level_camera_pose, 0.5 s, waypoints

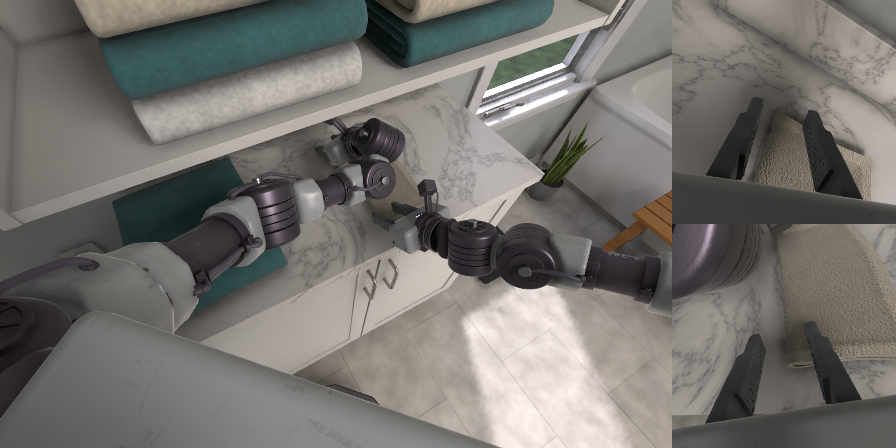R 105 561 404, -48 54 69, 82 1 57, 44. L -26 562 614, -49 61 62, 73 -9 68, 44. Camera 1480, 0 83 55, 100 0 0
R526640351452554569582501557044 L493640404451561562573491568044

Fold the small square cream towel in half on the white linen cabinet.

R537628342449551570582502558078 L499629397431551552557495582078
